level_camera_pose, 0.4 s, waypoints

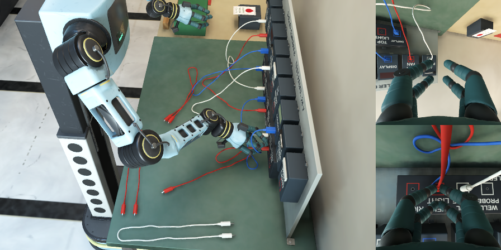R 247 1017 770, 87 49 -5, 6 0 100, 2, tips 19 -9 131, 19 9 131, -19 6 131, -19 -6 131. L 71 884 1329, 89 37 25, -26 0 96, 18, tips 18 18 131, 19 -17 131, -19 -17 131, -19 17 131. Base. Camera 1112, 0 76 65, 100 0 0
R562754443587549495506500600002t500500500i500500500m500500500r500500500 L518721582589537525474500596018t500500500i500500500m500500500r500500500 B500500500

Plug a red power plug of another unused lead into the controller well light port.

R565754442587549495506500600000t500503499i500494498m500494498r500506498 L518721582589537525474500596019i500499500
